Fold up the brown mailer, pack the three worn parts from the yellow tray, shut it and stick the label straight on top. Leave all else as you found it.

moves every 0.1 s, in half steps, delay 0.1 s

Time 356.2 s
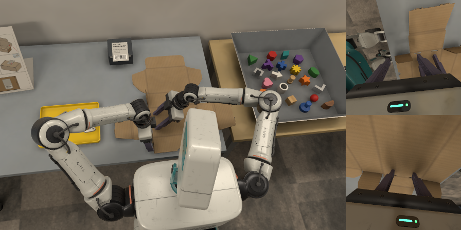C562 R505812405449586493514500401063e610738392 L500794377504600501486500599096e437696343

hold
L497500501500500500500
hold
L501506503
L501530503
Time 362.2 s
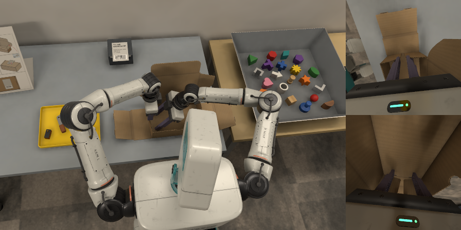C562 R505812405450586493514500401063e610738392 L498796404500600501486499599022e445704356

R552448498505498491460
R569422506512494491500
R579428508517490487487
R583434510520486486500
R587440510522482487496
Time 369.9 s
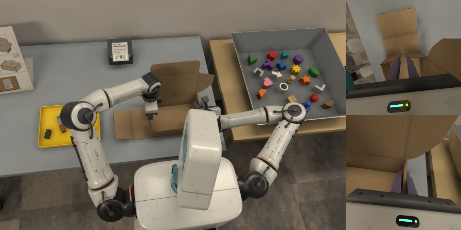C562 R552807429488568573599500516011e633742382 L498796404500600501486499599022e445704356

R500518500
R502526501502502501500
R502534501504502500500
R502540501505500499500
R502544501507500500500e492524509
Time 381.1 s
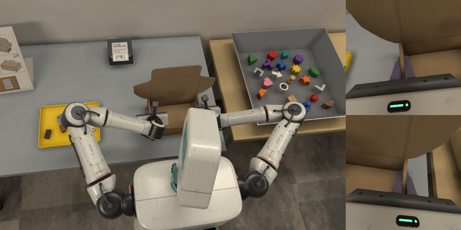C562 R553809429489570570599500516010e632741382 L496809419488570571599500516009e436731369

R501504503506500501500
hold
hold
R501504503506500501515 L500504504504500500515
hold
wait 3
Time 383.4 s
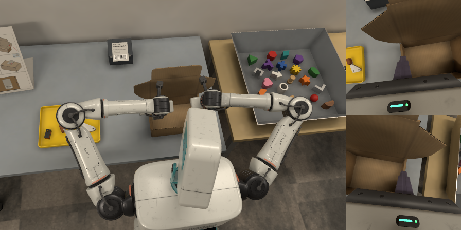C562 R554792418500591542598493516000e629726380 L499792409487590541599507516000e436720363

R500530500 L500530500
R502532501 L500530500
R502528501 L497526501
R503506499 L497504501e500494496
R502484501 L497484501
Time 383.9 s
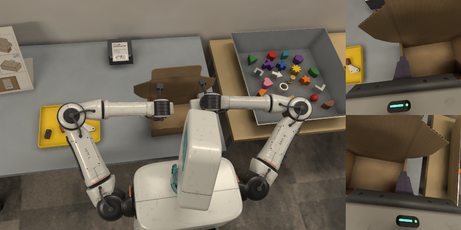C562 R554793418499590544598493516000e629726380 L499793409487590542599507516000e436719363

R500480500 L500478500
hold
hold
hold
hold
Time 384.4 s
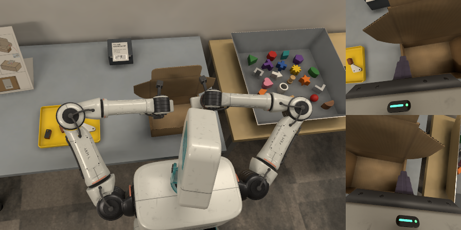C562 R554790418499590543598493516000e629725379 L499790409487590541599507516000e436718362

hold
R501498498
hold
hold
hold
R526470495489488496534 L454494496
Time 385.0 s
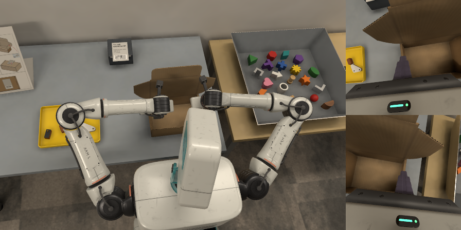C562 R555789417500591541598492518000e629725379 L498790408487590541599507515000e436718362

R553438490476472493539 L406490493500498500510
R565426488470462492500 L383492493499492497509
R571432491467456489540 L382498495499484497517
R561444499472446488500 L382500495499482497500e425522430
R547454507483438490500 L381500492497482498515
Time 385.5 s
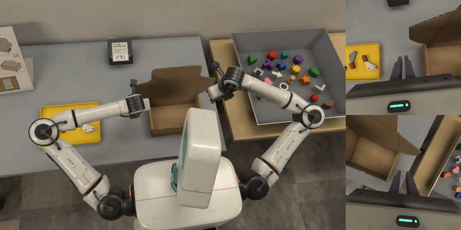C562 R570773416496598518585493553039e638725372 L470788407486591540597504525009e413724346

R536462514489432491500e499494497 L381500492498480496500
R533464519492428490500 L380500494499480497526
R532464521492426490500 L380500494499482497500
R531466523492428490500e483488509 L380500494499482497509
R531466523493428491500e478468501 L382506495499480497500
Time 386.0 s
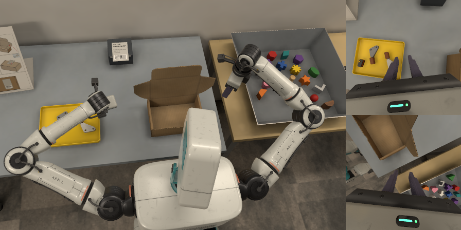C562 R580762421496600506533496594040e636724373 L437788405483592536591501541043e398734326

R529466522493430491500e475456495 L390512493499480497500
R524470519495440492500e476458493 L426530495500486500500
R517478515496456495500e481466493 L466544498
R512490507498476496500e489480496 L488532500
L497512501
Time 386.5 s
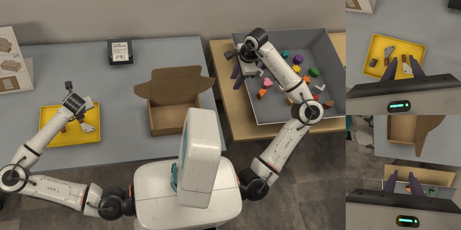C562 R585756425500600500486500599040e631714371 L420796404481592533587500550043e394741317

R500500500
hold
hold
hold
L502542501500502500500
L503582502500504500500
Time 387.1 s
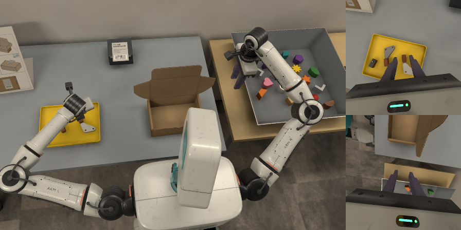C562 R585756425500600500485500599040e631714371 L420797404480592534587500550043e394741317

L502578501
L502548501
L503524499
hold
hold
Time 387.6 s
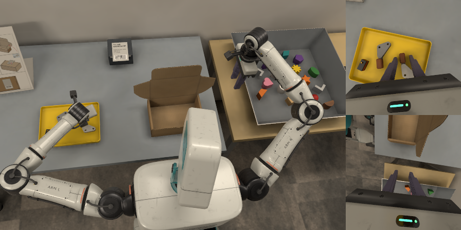C562 R585756425500600500485500599040e631714371 L420812404481592534587500548043e394745318

L498500499500500500464
hold
L500500500
hold
hold
hold
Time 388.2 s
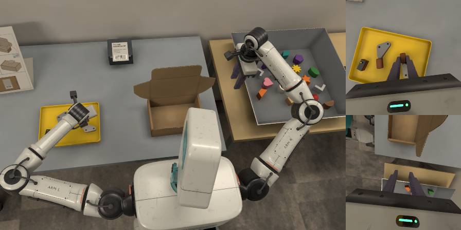C562 R585756425500600500485500599040e631714371 L420812404481592534587500548019e394745317

L500492500
L500452500e503482499
L500418500
L500438500
L500480500
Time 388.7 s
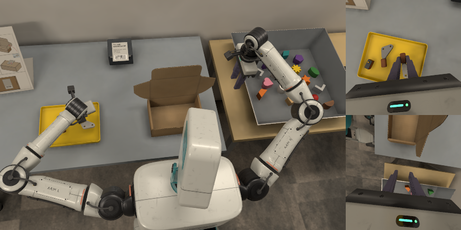C562 R585756425500600500485500599040e631714371 L420800404481592534588500548019e394741317

hold
hold
L524458503500504500500
L552422506500508500500
L588440508500512500500
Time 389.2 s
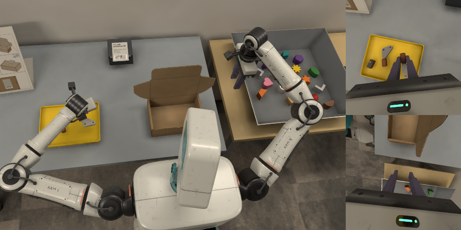C562 R585756425500600500485500599040e631714371 L426791405482592535589500546019e396738320

L617480511498516499500e530456562
L630500512498518499500e539456572
L633500512500518500500e546462576
L633502512501518498500e553466576
L633500512501520498500e563466575
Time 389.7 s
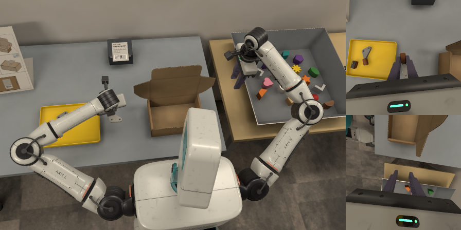C562 R585756425501600500485500599040e631714371 L460788408487592537595501531019e407727340

L631500511501520498500e570470574
L633500512499518497500e578474572
L632500513499516497500e586478570
L630502512501514498500e592484564
L622518510e597494560
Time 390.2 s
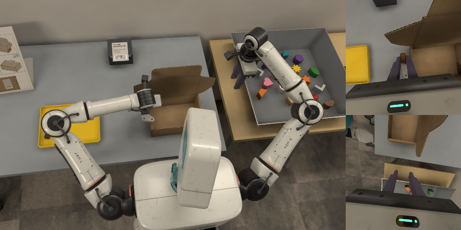C562 R585756425501600500485500599040e631714371 L496789411493592538599501516019e431719360

L606542510e592508553
L568578508e562526541
L527606505
L503590502
L497556501500502500510
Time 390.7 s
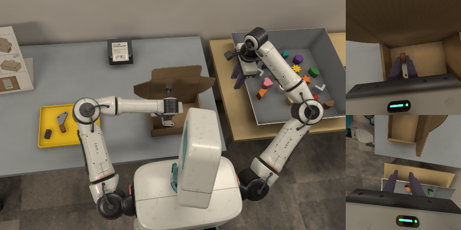C562 R585756425500600500485500599040e631714371 L512809413494592538599500515019e446727371

L498524499
L498506499
hold
hold
hold
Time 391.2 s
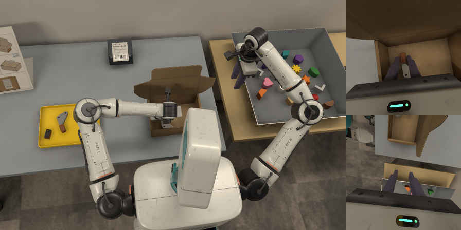C562 R585756425500600500485500599040e631714371 L512812413494592538599500514029e445728372

L499444502
L493392500
L466388494
L433416488500498500500
L401454483498496499500
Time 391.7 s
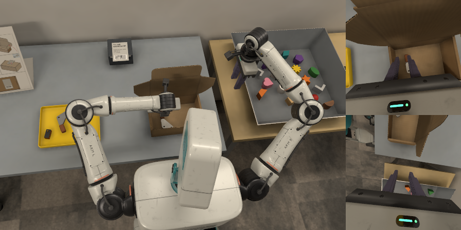C562 R585756425500600500485500599040e631714371 L502789411494592539599500515029e437720364

L380486479496496500503e401506436
L371500479494492499500e402516430
L372500477493488500505e409524427
L372500477493488500500e419530424
L371502479491488499507e429532420
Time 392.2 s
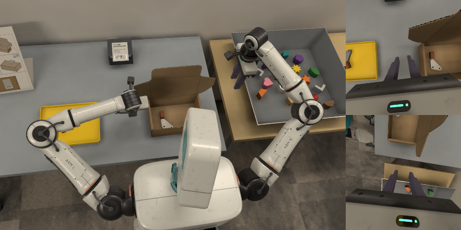C562 R585756425500600500485500599040e631714371 L467788405493594533597499523036e411725344

L369502478491488499500
L370502476491486499500
L372500477493486500500
L371500479493488500504
L371500479491488499500
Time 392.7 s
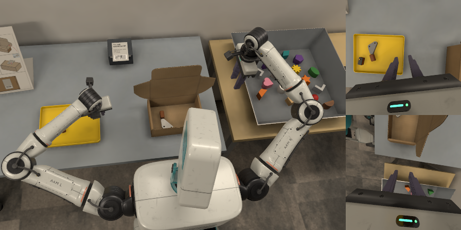C562 R585756425500600500485500599040e631714371 L431788399492596525594499534040e396736322

L371500479492488498503e483524443
L372504480494486499500
L381512481493486500500
L418532486
L459546494
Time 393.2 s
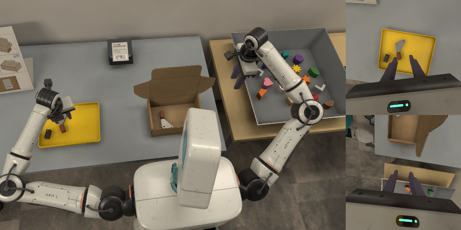C562 R585756425500600500485500599040e631714371 L403793394492598519590499543043e393743310

L487534499
L497512501
hold
hold
hold
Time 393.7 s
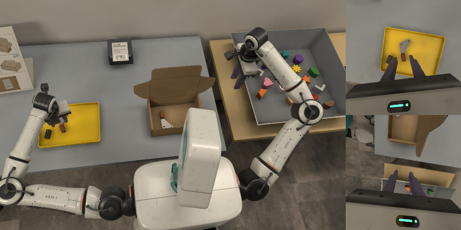C562 R585756425500600500485500599040e631714371 L402796394491598519590500543043e393745309

L500544500
L499582502
L497576501
L500548500
L501524498
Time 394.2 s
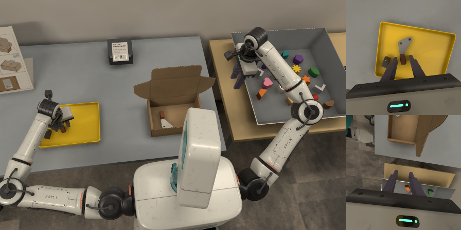C562 R585756425500600500485500599040e631714371 L402811394491598519590500543043e392748308

hold
hold
L500498500500500500464
hold
L499500502
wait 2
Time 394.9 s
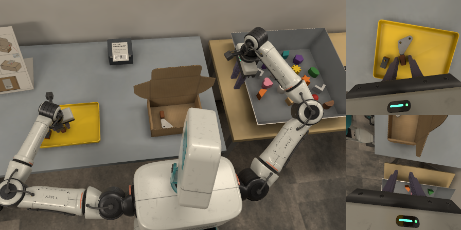C562 R585756425500600500485500599040e631714371 L402812394491598519590500543020e392748308

hold
L500492500
L500454500
L500418500
L501438498
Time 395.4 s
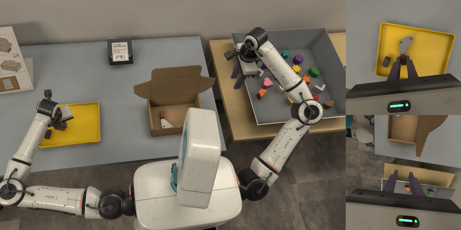C562 R585756425500600500485500599040e631714371 L402802394491598519590500543019e392747308

L501480498
L500500500
hold
L503494499
L518458501e504478509
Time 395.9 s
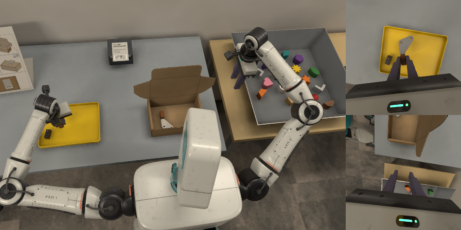C562 R585756425500600500485500599040e631714371 L402799393491598519590500543019e392746309

L542426504500502500500e506470522
L579440505500506500500e508470530
L607478503498510499500e511468539
L620496506498510499500
L624500506501510498500
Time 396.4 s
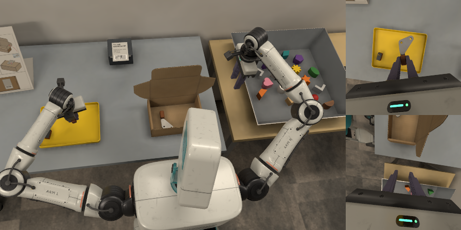C562 R585756425501600500485500599040e631714371 L425788395491598519593501538019e395738318

L625502505501510498500
L622500505499510497500
L624500506499510497500e538460569
L624500506501510498500e549456571
L622500505501510498500
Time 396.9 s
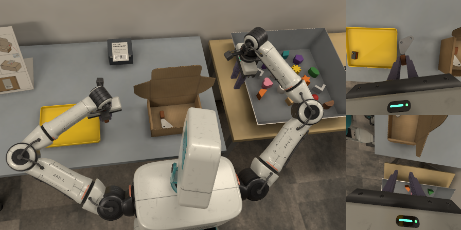C562 R585756425501600500485500599040e631714371 L459788396493598520596501529019e405727336

L622500505501510498500
L623500508501510498500
L623500508499510497500e581470571
L621500512499510497500e589472565
L623500517501510498500
